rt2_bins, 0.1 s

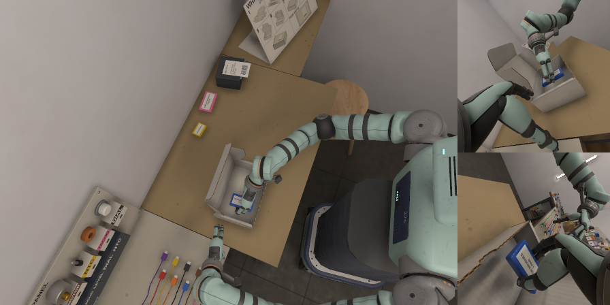R 568 47 894, 34 -3 -94, 9 100 0, 43, tips 12 10 104, 18 66 105, 3 66 105. L 601 202 929, -1 -29 -96, -29 92 -27, 81, tips 12 10 103, 17 -89 104, 4 -89 105. Base. Camera 480 263 1977, 16 -34 -93, -97 -25 -8

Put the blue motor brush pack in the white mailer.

0 128 128 118 128 128 128 165 128 128 128 128 128 128 128 128 128 128 128 128 128 128 128 0 128 128 128 128 128 128 128 128 128 128 128 128
